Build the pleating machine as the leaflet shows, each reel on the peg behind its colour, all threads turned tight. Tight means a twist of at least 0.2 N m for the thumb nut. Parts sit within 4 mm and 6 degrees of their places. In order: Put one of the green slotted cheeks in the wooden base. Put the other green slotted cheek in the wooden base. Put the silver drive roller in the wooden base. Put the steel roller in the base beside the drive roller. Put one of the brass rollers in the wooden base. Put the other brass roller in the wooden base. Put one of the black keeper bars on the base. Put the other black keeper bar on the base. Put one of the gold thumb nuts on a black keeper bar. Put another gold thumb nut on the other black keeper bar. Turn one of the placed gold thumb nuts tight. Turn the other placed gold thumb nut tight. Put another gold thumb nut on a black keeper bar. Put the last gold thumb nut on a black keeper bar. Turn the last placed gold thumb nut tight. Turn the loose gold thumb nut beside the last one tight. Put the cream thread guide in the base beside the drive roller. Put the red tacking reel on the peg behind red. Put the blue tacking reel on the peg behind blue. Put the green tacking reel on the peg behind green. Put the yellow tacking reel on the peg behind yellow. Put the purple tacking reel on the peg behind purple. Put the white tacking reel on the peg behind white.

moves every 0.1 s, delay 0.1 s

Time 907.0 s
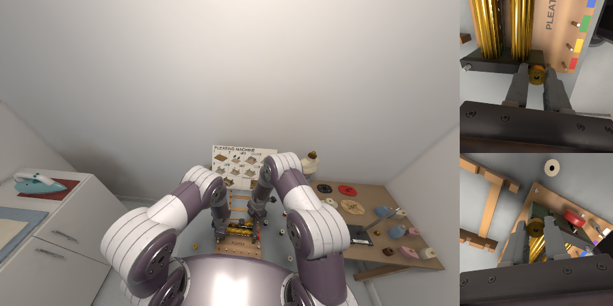C544 R530704335500600499543499410025e533579317 L488703318500600501470501405025e479579302

R500499499500559500500 L501499500500560500500
R501499499500560500500 L501499500500561501500
R501499498500561500500 L500499500500561501500
R500499498500560500500 L500499499500559501500
R500499497500560500500 L499499499500559501500
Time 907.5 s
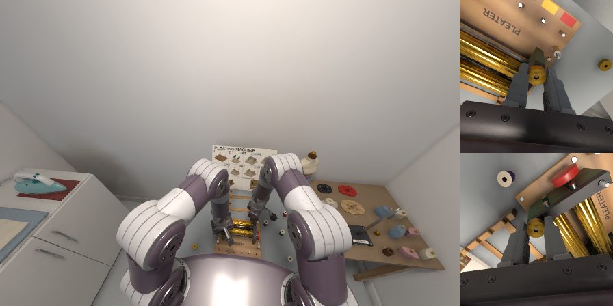C544 R530704335500600499439499420025e533580316 L488704318500600502401500484025e482578307

R500499497499560500500 L499499499500560501500
R500499497499559500500 L499499499500559501500e501500499
R499499496499560500500 L498499499501560502500e500500499
R499499496499560500500 L498499499501559502500
R498499496499560500500 L498499499501560501500
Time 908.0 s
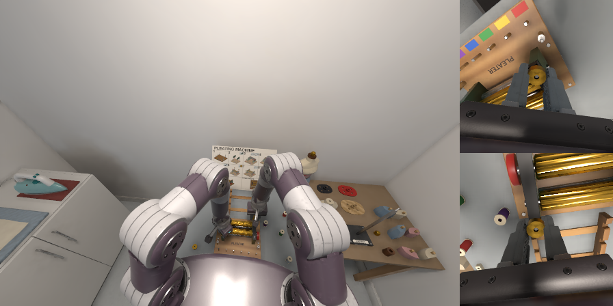C544 R530704335500600500401500517025e533580317 L488704318501600502441499580025e482578308

R498499496499561500500 L498499499501560501500
R497499497499559500500 L498499500501559501500
R497499497499560501500 L498499500501560501500
R497499497499560501500 L498499500501560501500
R496499498499558500500 L498499500501557501500
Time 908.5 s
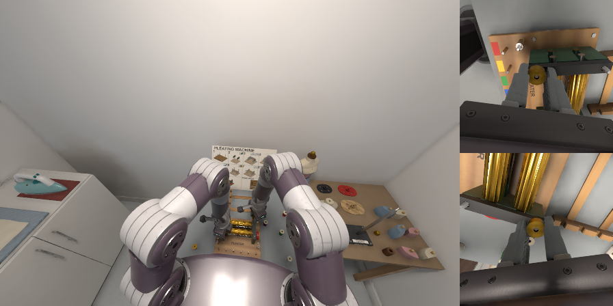C544 R530704335500600500470500595025e533580317 L488704318500600502544499590025e482578308

R498499500500490500500 L499500499500490500500
hold
R500499500
hold
hold
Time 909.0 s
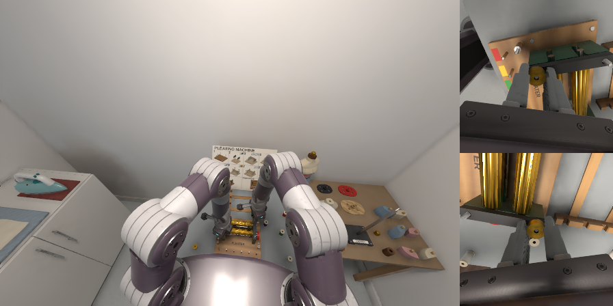C544 R530704335500600499472501596025e533580318 L488704318500600502546498589023e483578308

R500499500501524500500
R500499500501548500500
R501499500501558500500
R501499500500557500500
R500499499500500500500 L500499499500500500500
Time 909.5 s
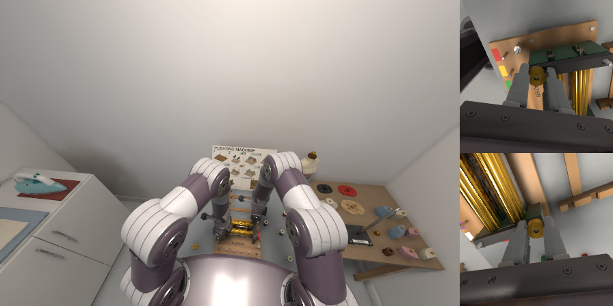C544 R531704335500600499536501593024e533580318 L488704318500600502546499589023e483578308

hold
hold
hold
hold
R500499499500500500500 L500499499500502500500
R500499499500508500500 L500499499500514500500
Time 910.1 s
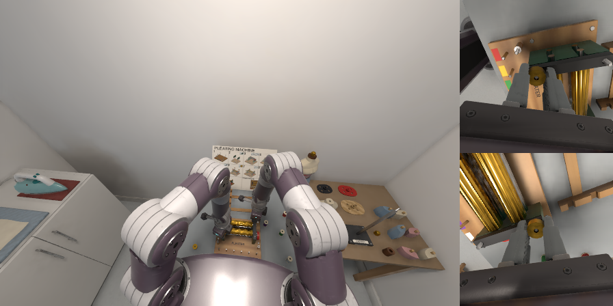C544 R531704335500600499527501596023e533580318 L488704318500600502547499588023e483578308

R500499499500515500500 L500499499500525499500
R500499499500513500500 L500499499500520499500
hold
hold
L500499499500513500500
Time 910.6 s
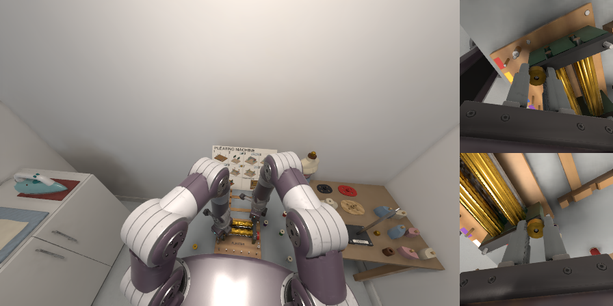C544 R531704335500600499540501592023e533580318 L488704318501600501567499574023e483578308

L500499499500523500500
L500499499501518500500
hold
hold
L500499499500502500500
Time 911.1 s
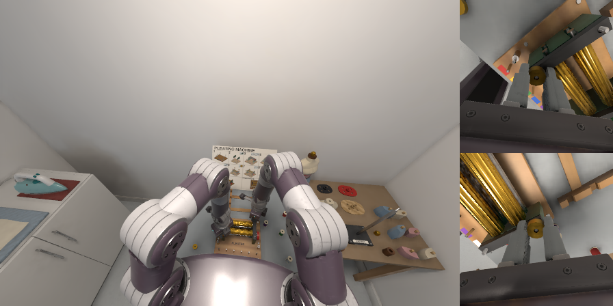C544 R531704335500600499541501591023e533580318 L488704318500600502581499558023e483578308

hold
hold
R500499499500501500511 L500499499500501500511
hold
hold
hold
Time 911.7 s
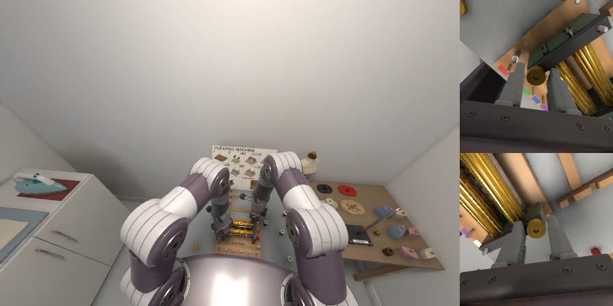C544 R531704335500600499541501591034e533580318 L488704318501600502582499558034e483578308

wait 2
R500498499 L500498499
R500491499501499500500 L500492499
R503484498501496500500 L499484498500498500500
R514480494501484500500 L494478497499487500500
R526479491500470500500 L488478496499474500500
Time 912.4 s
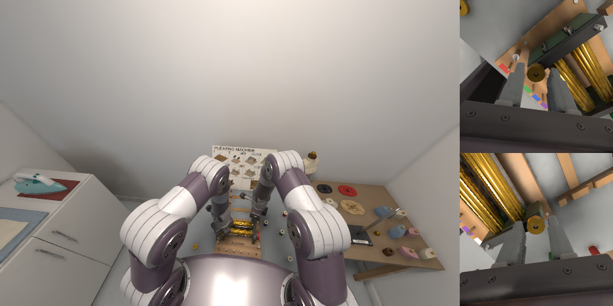C544 R531701335500600500539500592034e534577316 L488701318501600502581499558034e483575308

R534482489500458500500 L480488494499464501500
R537485488500450499516 L473499492499457501512
R536487487500447499500 L472507492499453501500
R535488487500446499500 L473511492500451501500
R535489487500447499500 L475513493500452501500
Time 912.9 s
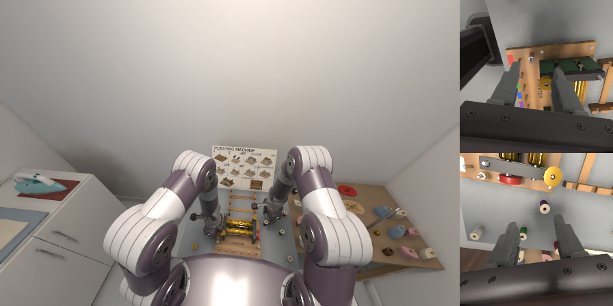C544 R547692330499600500465499594050e547568312 L477697315500600500528500596046e473571307

R536490487500448499500 L476514493500453501500
R538491486500449499500 L477515493500452501500
R538493487500454498500 L478515493500452501500
R531497489499465498500 L476516493500451501500
R521501492499478499500 L477516494500454501500
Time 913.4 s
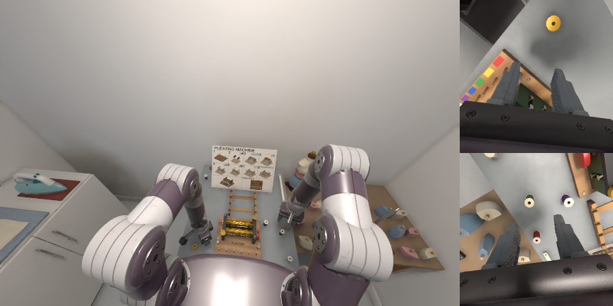C544 R566688324499600501405499530050e561563306 L464705312500600499444501583046e462579304

R510502495500490499500 L483513495500467501500
R503500498500497499500 L489508497501480501500
L492505498501487500500
R500499499500500500500 L492505498500488500500
L492506498500488501500
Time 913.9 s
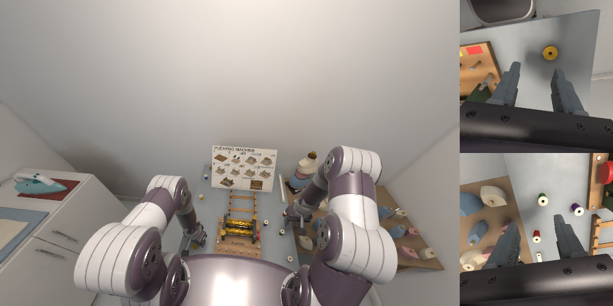C544 R572688322500600500400500510050e566563305 L456711309500600500408500540046e455585301

L492506498500488501500
L491506498501488501500
Re500500500 L491508497501487501500e494508510
L492510496501486501500e494509517
L492509498
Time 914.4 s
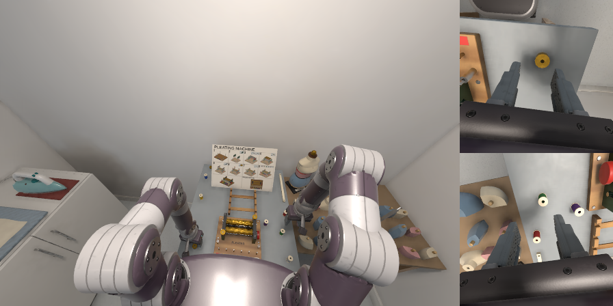C544 R572686321500600500400500509050e565562304 L453713309501600500402501519046e452586301

L496506499500496501500
L500499500500499500500
hold
hold
hold
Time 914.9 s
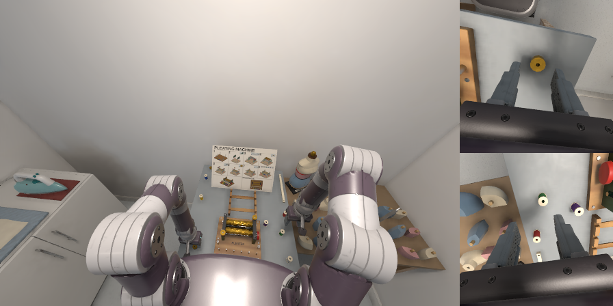C544 R572688322500600500400500510050e566563305 L451716308500600500400500510046e451590305

hold
L500500500
hold
hold
Re500500501 L498506499e498507506
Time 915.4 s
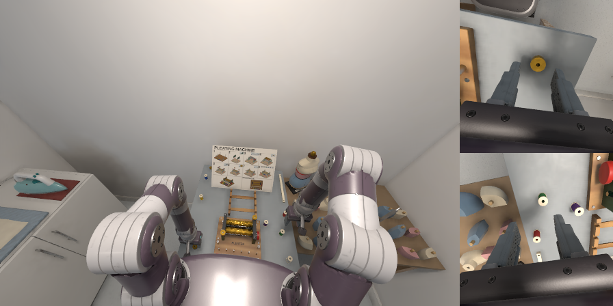C544 R572688322500600500400500510050e566563305 L451717308500600500400500510046e451590305

Re500500502 L497514499e497515512
Re500500502 L498519499e497520515
Re500500502 L499520499e499521515
L499515499e499516512
Re500500501 L500509499501500500467e500511507
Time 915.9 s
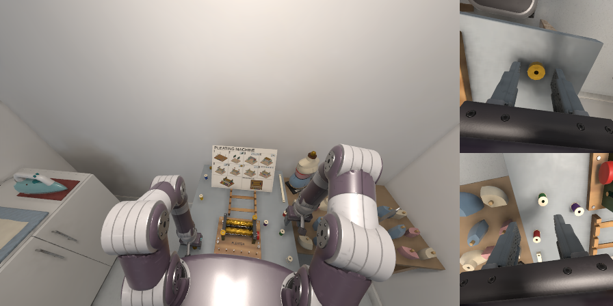C544 R572688322500600500400500510050e566563306 L450724308500600500400500510046e450597311

L500504498
hold
hold
L500498499
L500492499
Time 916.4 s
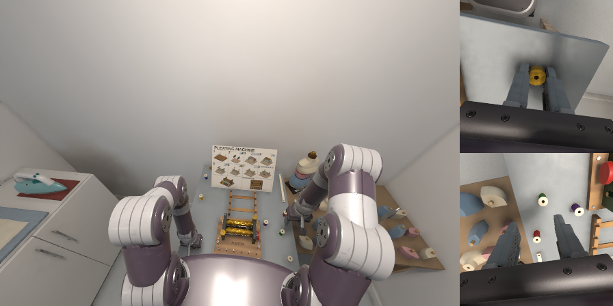C544 R572688322500600500400500510050e566562306 L450727308500600500400500510023e450600313

L500482500
L503468502
L508457503
L517452507499500500500
Re500500499 L527455511e525456494
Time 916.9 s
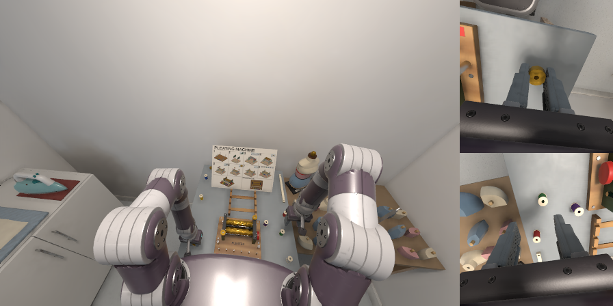C544 R572688322500600500400500510050e566562306 L453712309500600501400500510023e452587310

Re500500498 L538464516e533466498
L546474520
L551484521
L554489519
L559491515
